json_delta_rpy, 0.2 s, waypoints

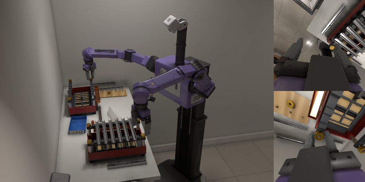R 395 -643 1037, 0 0 -100, 100 10 0, 34. L 601 301 1162, 0 0 -100, 0 -100 0, 94. Base. Camera 1298 1228 1975, -52 -72 -46, -81 59 -1

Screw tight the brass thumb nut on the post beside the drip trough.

{"right": {"position": {"x": -0.2, "y": 0.3, "z": -0.4}, "rotation": {"roll": 0.0, "pitch": 0.0, "yaw": -9.5}, "grip": 0.00}, "left": {"position": {"x": -0.1, "y": 0.0, "z": 0.0}}, "base": {"forward": -0.1, "left": 0.0, "turn_left": 0.0}}
